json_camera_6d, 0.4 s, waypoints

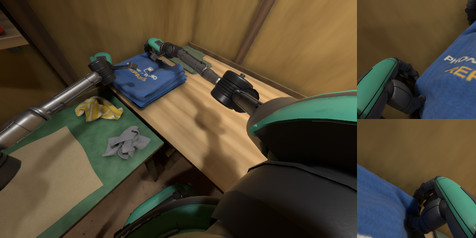R -168 -374 690, -48 9 87, -50 -85 -18, 30, tips 15 22 123, 21 67 125, 4 68 125, -12 68 121, -28 70 109. L -326 -234 575, -31 11 94, 32 95 0, 29, tips 15 -24 124, 21 -67 125, 4 -67 125, -13 -68 122, -28 -70 109. Base. Head -32 46. Camera 1247, 9 -59 -81
{"right": {"position": [-0.168, -0.374, 0.690], "rotation": [-0.726, 0.521, -0.449, -0.495, -0.849, -0.185], "gripper": 0.030, "thumb": [0.015, 0.022, 0.123], "index": [0.021, 0.067, 0.125], "middle": [0.004, 0.068, 0.125], "ring": [-0.012, 0.068, 0.121], "little": [-0.028, 0.070, 0.109]}, "left": {"position": [-0.326, -0.234, 0.575], "rotation": [0.894, -0.305, 0.329, 0.324, 0.946, -0.003], "gripper": 0.029, "thumb": [0.015, -0.024, 0.124], "index": [0.021, -0.067, 0.125], "middle": [0.004, -0.067, 0.125], "ring": [-0.013, -0.068, 0.122], "little": [-0.028, -0.070, 0.109]}, "base": [0.000, 0.000, 0.000], "head": [-0.550, 0.798]}

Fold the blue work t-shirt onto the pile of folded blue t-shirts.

{"right": {"position": [-0.171, -0.378, 0.690], "rotation": [-0.726, 0.521, -0.448, -0.495, -0.849, -0.185], "gripper": 0.048, "thumb": [0.015, 0.011, 0.123], "index": [0.021, 0.074, 0.125], "middle": [0.004, 0.075, 0.125], "ring": [-0.012, 0.075, 0.121], "little": [-0.028, 0.077, 0.109]}, "left": {"position": [-0.328, -0.238, 0.576], "rotation": [0.894, -0.304, 0.330, 0.323, 0.946, -0.004], "gripper": 0.051, "thumb": [0.015, -0.009, 0.124], "index": [0.021, -0.074, 0.125], "middle": [0.004, -0.074, 0.125], "ring": [-0.013, -0.075, 0.122], "little": [-0.028, -0.077, 0.109]}, "base": [0.000, 0.000, 0.000], "head": [-0.549, 0.798]}
